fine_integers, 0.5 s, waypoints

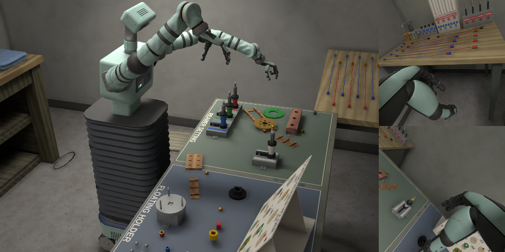R 579 -330 1366, 0 0 -100, 100 0 0, 81, tips 13 -10 103, 18 89 104, 3 90 105. L 670 503 962, 28 -32 -91, -75 -66 0, 20, tips 13 -17 104, 13 -62 105, 5 -37 63. Base. Camera 1034 -1822 1952, -31 82 -49, 94 34 -3
57899,-32966,136624,-22229,-22191,59,8060,1269,-1043,10328,1781,8905,10425,343,8967,10526,66959,50347,96158,26435,-11951,5845,1957,1265,-1704,10444,1299,-6158,10534,548,-3683,6274,0,0,0

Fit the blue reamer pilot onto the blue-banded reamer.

57648,-32847,136709,-22248,-22209,45,8060,1258,-1031,10331,1784,8896,10429,337,8961,10529,66773,50405,96229,26427,-11947,5888,1990,1276,-1671,10449,1290,-6177,10535,548,-3684,6285,5086,-1169,-854
